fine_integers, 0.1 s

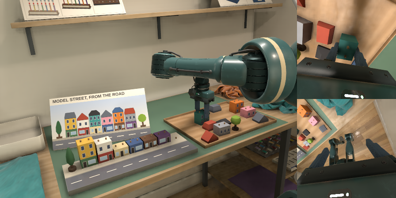R 346 -262 1098, 1 12 -99, -12 -99 -12, 110. L 471 225 828, 0 0 -100, 91 42 0, 44. Base. Camera -556 619 1290, 94 -13 -32, -16 -98 -7
34648,-26181,109805,-30141,1789,19,11000,47054,22549,82750,-16910,-26425,-34,4382,0,0,0

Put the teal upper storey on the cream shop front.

34646,-26179,109804,-30142,1787,20,11000,47038,22554,82775,-16906,-26429,-27,3297,0,4,1
